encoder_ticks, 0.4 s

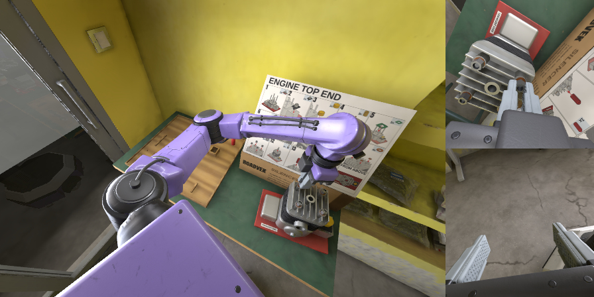R joints 17 26 52 51 -58 -51 36, -100 -287 486, -82 0 -57, 0 100 0, 94. L joints 76 29 113 106 -45 -139 -100, 455 68 1034, 0 0 -100, 71 70 0, 12. Torso joints 777. Base. Head 48 50. Camera 103 56 1489, 43 47 -77, 74 -68 0
2238,2349,2638,2632,1385,1462,2462,94,2916,2379,3333,3249,1540,465,915,12,777,0,0,2048,2589,2616

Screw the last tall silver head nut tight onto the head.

2236,2348,2639,2629,1386,1462,2460,94,2906,2376,3340,3255,1542,455,613,22,778,0,0,2048,2588,2616
